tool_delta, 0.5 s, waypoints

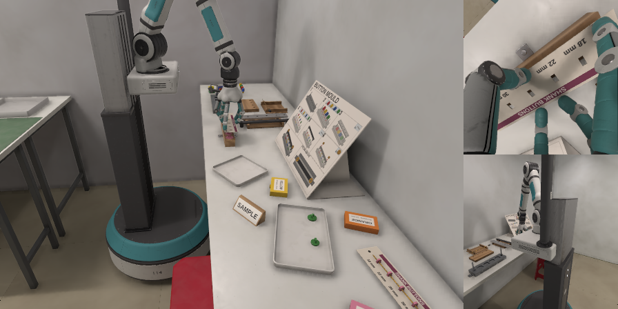R -5 485 1212, 0 100 0, 100 0 9, 49, tips 0 -32 147, 90 -29 145, 18 27 146, -18 27 147, -89 -29 145. Base. Camera 1366, 0 48 88, 100 0 0

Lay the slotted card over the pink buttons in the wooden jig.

R500494524500500501485t500509497i500500500m497493497r504492497l500500500 B500500500
